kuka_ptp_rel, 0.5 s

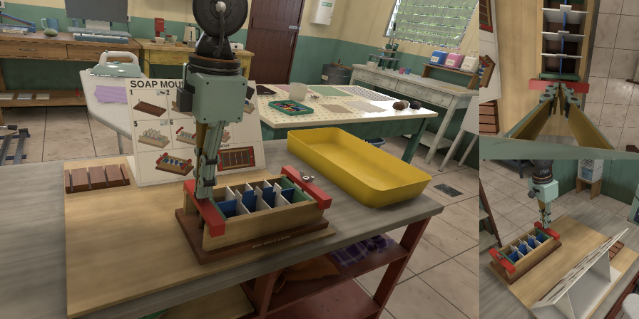R joints 22 40 97 0 43 -18, 779 -299 146, 0 0 -100, -6 -100 0, 3. Torso joints 155. Camera 562 -785 484, 46 77 -45, 88 -46 13

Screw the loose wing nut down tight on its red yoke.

PTP_REL {A1 -0.07, A2 0.02, A3 -0.05, A4 -0.23, A5 0.08, A6 33.40}
GRIP(0.0)
